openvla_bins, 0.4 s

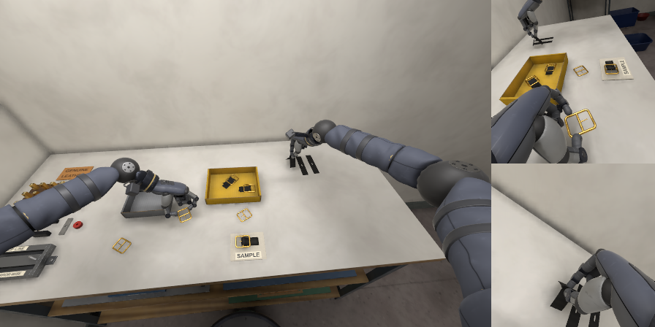R 199 -37 804, -11 71 70, -12 -71 69, 0, tips 15 40 123, 16 54 124, 7 45 63, -10 43 56, -22 42 51. L -205 166 636, 19 90 38, -89 32 -32, 21, tips 17 -21 107, 17 -70 108, 6 -44 66, -10 -42 59, -21 -41 53. Base. Head 0 46. Camera 620, 0 -69 -72

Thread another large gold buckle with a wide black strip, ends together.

111 94 67 146 92 90 0 128 128 128 128 128 128 128 128 128 128 128 128 128 128 128 151 74 103 126 99 98 44 128 128 128 128 128 128 128 128 128 128 128 128 128 128 128 128 128 128 128 128
